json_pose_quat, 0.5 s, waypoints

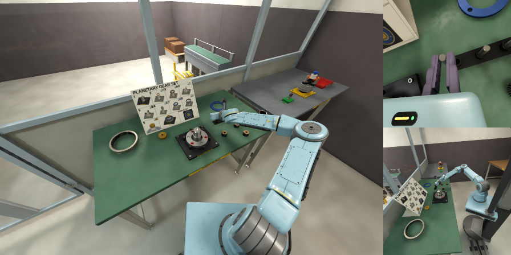R 718 27 96, 79 26 -56, 31 -95 0, 10. Base. Head 2 46. Camera 20 187 673, 70 2 -72, 3 -100 0
{"arm": {"position": [0.718, 0.027, 0.096], "rotation": [0.073, -0.873, -0.138, -0.462], "gripper": 0.010}, "base": [0.000, 0.000, 0.000], "head": [0.028, 0.801]}

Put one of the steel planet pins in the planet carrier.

{"arm": {"position": [0.672, 0.093, 0.117], "rotation": [0.200, -0.800, -0.376, -0.423], "gripper": 0.000}}
